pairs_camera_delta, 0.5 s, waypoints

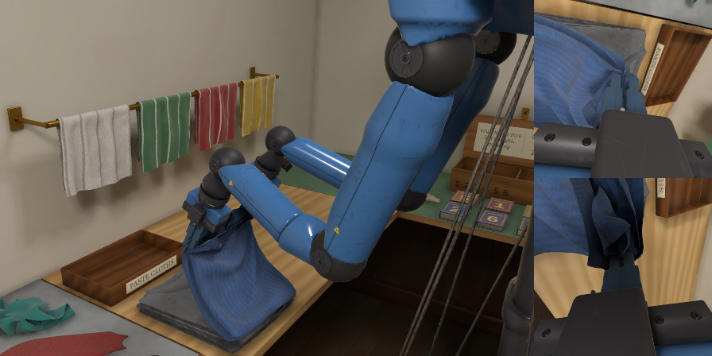R -56 80 1349, -40 77 50, -76 -58 28, 4. L -171 143 1164, -40 77 50, -76 -58 28, 7. Base. Camera 769, 2 -94 -33

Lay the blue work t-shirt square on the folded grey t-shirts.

R: position x=+24 y=+6 z=-16 rotation rx=+0.0 ry=+0.0 rz=-0.2 grip=-4 | L: position x=+24 y=+6 z=-15 rotation rx=+0.0 ry=-0.5 rz=-0.2 grip=-1 | base forward=+28 left=-1 turn_left=-0.1
